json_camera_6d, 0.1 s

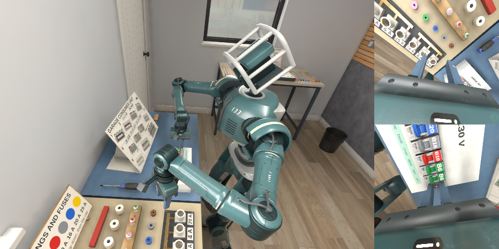R -43 127 1145, -6 81 58, -100 -6 -2, 16. L -86 268 712, -11 82 56, -50 -53 68, 47. Base. Camera 847, 6 -81 -58
{"right": {"position": [-0.043, 0.127, 1.145], "rotation": [-0.018, 0.581, -0.814, -0.998, -0.061, -0.021], "gripper": 0.016}, "left": {"position": [-0.086, 0.268, 0.712], "rotation": [-0.860, 0.204, -0.468, -0.498, -0.534, 0.683], "gripper": 0.047}, "base": [0.000, 0.000, 0.000]}

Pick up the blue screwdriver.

{"right": {"position": [-0.042, 0.117, 1.138], "rotation": [-0.018, 0.581, -0.814, -0.998, -0.062, -0.022], "gripper": 0.023}, "left": {"position": [-0.127, 0.242, 0.741], "rotation": [-0.907, 0.117, -0.404, -0.396, -0.559, 0.728], "gripper": 0.047}, "base": [0.000, 0.000, 0.000]}
